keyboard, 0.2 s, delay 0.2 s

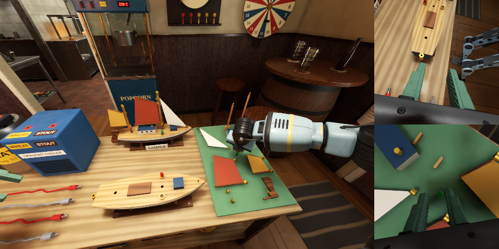R 257 516 444, 23 91 35, 84 0 -55, 27. L -424 314 150, 70 71 10, 14 0 -99, 34. Base. Head -8 39. Camera 585, 0 63 77, 100 0 0

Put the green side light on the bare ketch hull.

-
